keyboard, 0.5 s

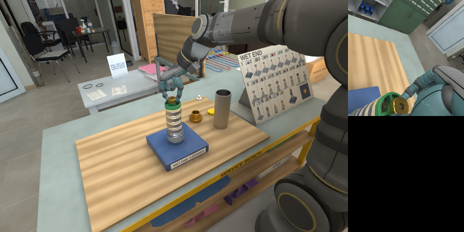R -25 272 507, 1 100 -1, -91 2 42, 10, tips 11 24 104, 14 56 105, 5 36 57. Base. Camera 1273, -4 56 83, 100 7 0

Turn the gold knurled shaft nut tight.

> f1 e55 x10 middle 0 0 -1
